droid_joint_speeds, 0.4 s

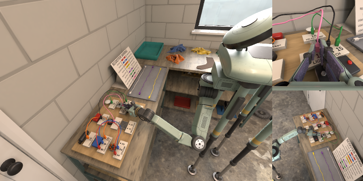R joints -92 50 72 114 104 49 19, 793 192 61, 89 -35 -31, -37 -93 -1, 12. Torso joints 586. Base. Camera 439 808 812, 28 -71 -64, -94 -33 -5

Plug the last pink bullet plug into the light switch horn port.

[0.02, 0.05, -0.05, 0.03, -0.01, 0.03, -0.07, 0.94, 0.000, 0.000, 0.000, 0.000]
